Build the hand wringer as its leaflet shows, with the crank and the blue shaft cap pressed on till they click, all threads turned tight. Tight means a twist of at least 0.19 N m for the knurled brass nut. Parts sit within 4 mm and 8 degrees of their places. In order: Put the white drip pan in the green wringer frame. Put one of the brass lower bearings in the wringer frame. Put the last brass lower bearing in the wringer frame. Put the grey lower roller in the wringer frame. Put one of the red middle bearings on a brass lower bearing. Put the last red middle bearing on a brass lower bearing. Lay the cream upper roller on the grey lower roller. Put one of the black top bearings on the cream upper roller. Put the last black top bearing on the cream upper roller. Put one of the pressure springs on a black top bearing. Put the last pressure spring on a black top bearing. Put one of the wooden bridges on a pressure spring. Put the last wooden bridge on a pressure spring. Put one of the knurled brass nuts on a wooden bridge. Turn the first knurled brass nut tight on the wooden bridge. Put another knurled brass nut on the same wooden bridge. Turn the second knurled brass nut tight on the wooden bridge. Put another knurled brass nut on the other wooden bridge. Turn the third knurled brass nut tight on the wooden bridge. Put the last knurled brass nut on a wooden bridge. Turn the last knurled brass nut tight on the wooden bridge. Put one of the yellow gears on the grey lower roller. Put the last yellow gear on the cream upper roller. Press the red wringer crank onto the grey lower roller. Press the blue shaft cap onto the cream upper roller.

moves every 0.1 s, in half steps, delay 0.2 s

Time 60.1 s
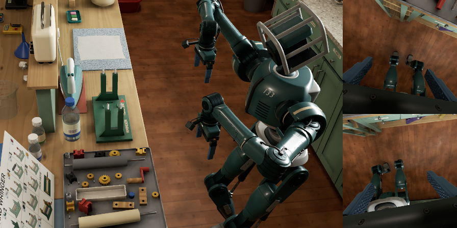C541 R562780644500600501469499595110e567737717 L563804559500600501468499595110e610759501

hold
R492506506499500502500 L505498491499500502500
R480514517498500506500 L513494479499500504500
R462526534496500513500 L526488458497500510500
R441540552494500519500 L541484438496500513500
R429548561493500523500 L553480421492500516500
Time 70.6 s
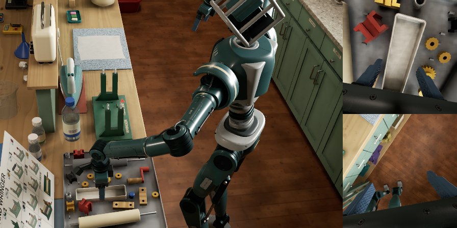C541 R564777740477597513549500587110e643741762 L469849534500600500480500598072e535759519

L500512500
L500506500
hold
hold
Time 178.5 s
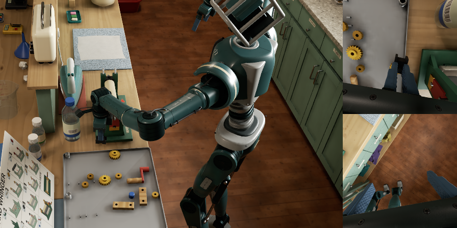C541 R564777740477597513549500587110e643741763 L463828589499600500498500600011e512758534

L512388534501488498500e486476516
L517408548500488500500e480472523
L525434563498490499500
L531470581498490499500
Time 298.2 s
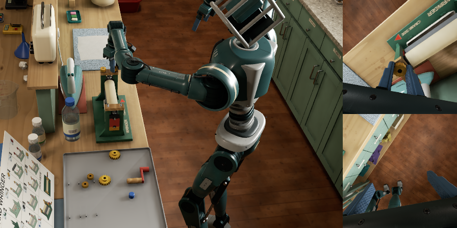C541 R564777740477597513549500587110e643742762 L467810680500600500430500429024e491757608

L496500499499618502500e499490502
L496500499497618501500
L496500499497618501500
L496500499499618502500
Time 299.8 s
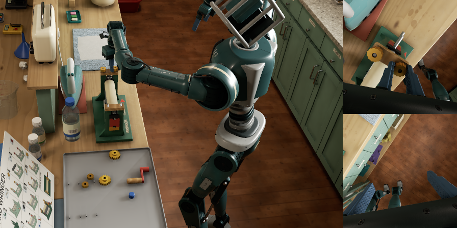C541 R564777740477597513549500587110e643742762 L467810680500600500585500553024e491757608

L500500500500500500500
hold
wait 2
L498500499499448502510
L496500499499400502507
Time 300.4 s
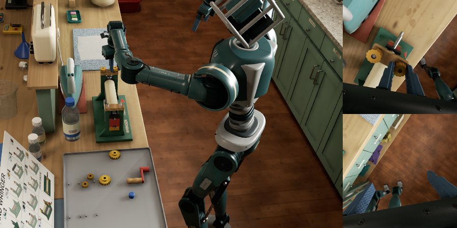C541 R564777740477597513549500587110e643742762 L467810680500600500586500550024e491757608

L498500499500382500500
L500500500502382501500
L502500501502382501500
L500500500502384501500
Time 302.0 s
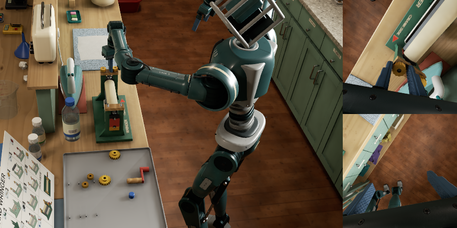C541 R564777740477597513549500587110e643742762 L467810680499600500425499434031e491757608

L500500500502382501500
L500500500502382501500
L500500500502382501500
L500500500500382500500
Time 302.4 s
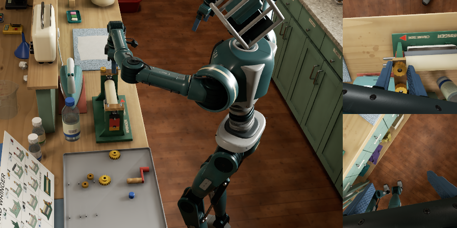C541 R564777740477597513549500587110e643743762 L467810680499600500503500400031e491756608

L500500500500382500500
L500500500502382501500
L500500500502382501500
L500500500501390498500
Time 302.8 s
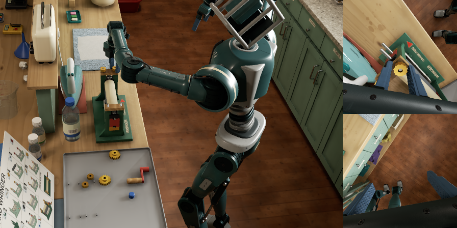C541 R564777740477597513549500587110e643743762 L467810680499600500579501439031e491756608

L500500500501432498500
L500500500500476500500
L500500500
L500500500500500500500
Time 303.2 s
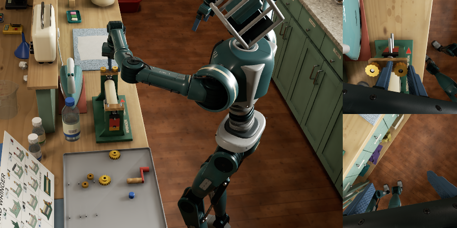C541 R564777740477597513549500587110e643743762 L467810680499600500600501498031e491756608

hold
L500500500500506500485
L500500500500534500500
L500500500500564500500
L497500501500578500500
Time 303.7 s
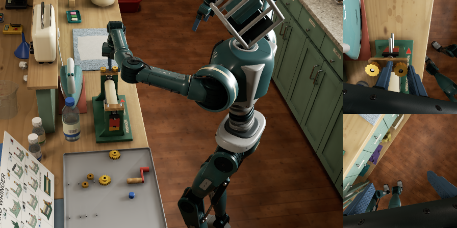C541 R564777740477597513549500587110e643743762 L467810680499600500600501496028e491756608

L497500501500580500500
L498500499500580500500
L498500499499582502500
L498500499499582502500
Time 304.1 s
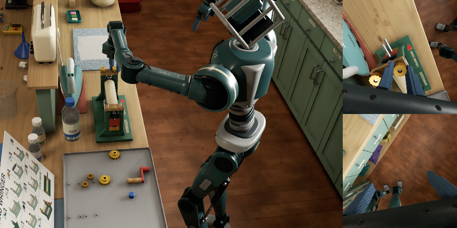C541 R564777740477597513549500587110e643743762 L467810680499600500585500447024e491756608

L498500499500580500500
L498500499500580500500
L498500499500580500500
L498500499497580501500
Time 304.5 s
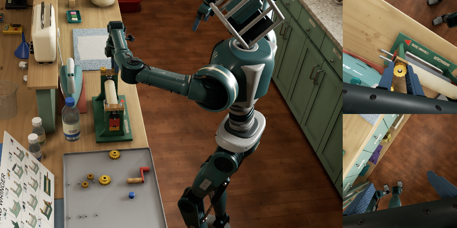C541 R564777740477597513549500587110e643743762 L467811680499600500539500408024e491757608

L498500499499580502500
L498500499500580500500
L498500499498580499500
L498498499498580499500
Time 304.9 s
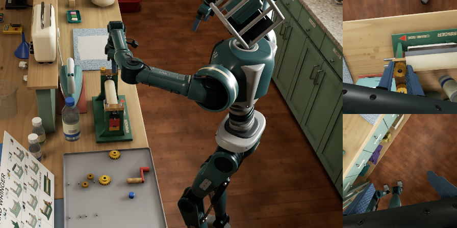C541 R564777740477597513549500587110e643743762 L467811680499600500480500402024e491757608

L498498499499582502500
L498498499499580502500
L498498499500580500500
L496498499500580500500
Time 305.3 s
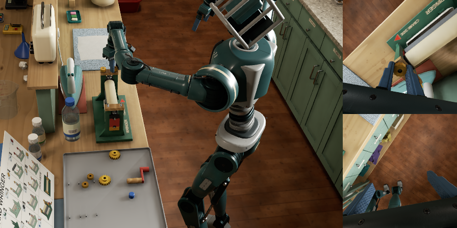C541 R564777740477597513549500587110e643743762 L467811680499600500428500431024e491757608

L496498499499580502500
L496498499499580502500
L496498499497580501500
L496498499497580501500
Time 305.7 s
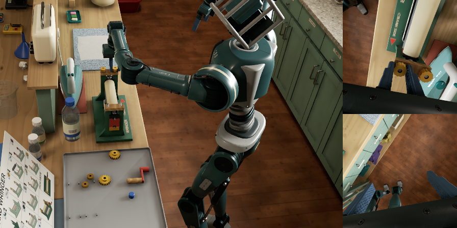C541 R564777740477597513549500587110e643743762 L467811680499600500401499483024e491757608

L496498499500580500500
L496498499500580500500
L496498499500580500500
L496498499499580502500
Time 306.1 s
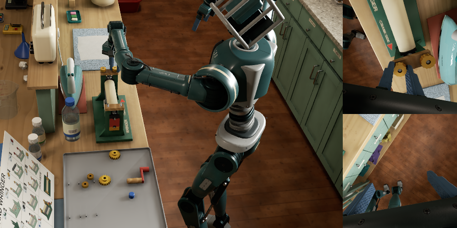C541 R564777740477597513549500587110e643743762 L467811680499600500409500542024e491758608

L496498499499580502500
L496498499499580502500
L496498499500580500500
L496498499498580499500
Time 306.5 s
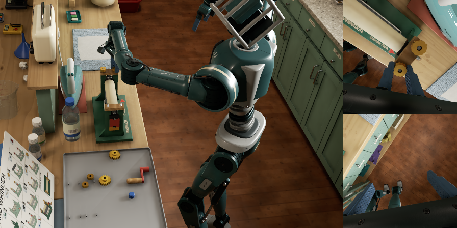C541 R564777740477597513549500587110e643743762 L467811680499600500449500586024e491758608

L496498499497580501500
L496498499499582502500
L496498499499582502500
L496498499499580502500
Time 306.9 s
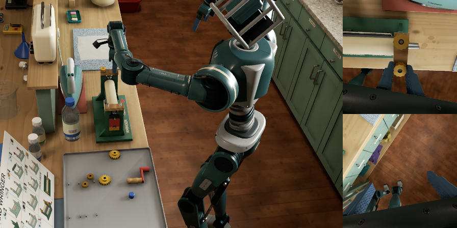C541 R564777740477597513549500587110e643743762 L467811680500600500507500600024e491758608

L496498499499580502500
L496498501499580502500
L496498501499574502500
L496498501499546502500
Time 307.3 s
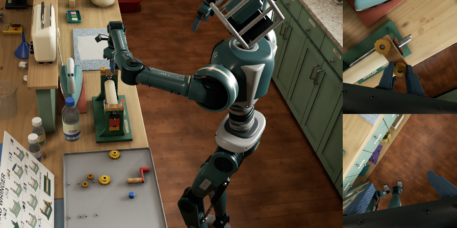C541 R564777740477597513549500587110e643743762 L467811680500600500563500578024e491758608

hold
L496498499499504502500
hold
hold
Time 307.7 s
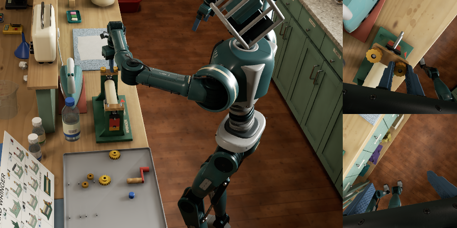C541 R564777740477597513549500587110e643743762 L467811680500600500586500551024e491758608

L500500500500500500500
hold
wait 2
L498498499499452502510
L496498501499406502507
